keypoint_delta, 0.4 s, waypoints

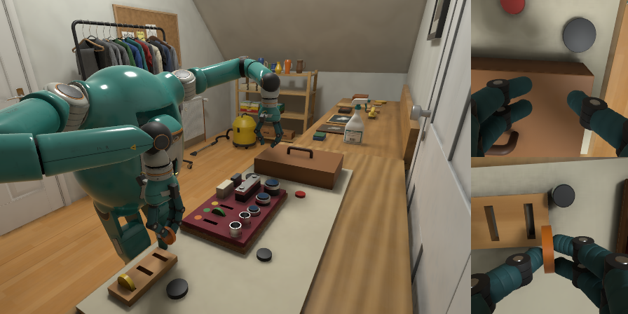R -175 403 533, 0 100 0, 50 0 86, 4, tips 0 -12 145, 12 9 146, -12 9 147. L 127 343 1006, 0 100 0, -87 0 49, 30, tips 0 24 145, 12 -23 147, -12 -23 147. Base. Camera 508, -1 37 93, 100 2 0

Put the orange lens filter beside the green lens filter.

R574499584501499504497499496t500509496i500493497m500492496 L499500501498500501505499496t500500500i500501500m500501500 B500500500
